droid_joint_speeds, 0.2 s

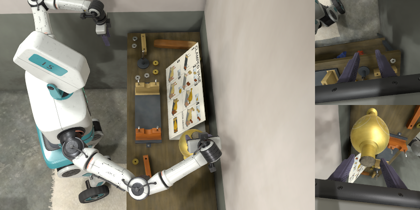R joints 96 53 -68 61 -69 102 -62, 552 -330 327, 10 52 -85, -98 20 0, 73. L joints 92 91 -84 126 -87 92 -163, 342 388 178, 9 -3 -100, 31 95 0, 46. Torso joints 351. Base. Camera 199 -742 1769, 15 39 -91, 94 -34 2

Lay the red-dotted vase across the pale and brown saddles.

[-0.01, 0.00, 0.00, 0.01, 0.00, -0.01, 0.00, 0.74, 0.00, 0.00, 0.00, 0.00, 0.00, 0.00, 0.00, 0.64, 0.000, 0.000, 0.000, 0.00]
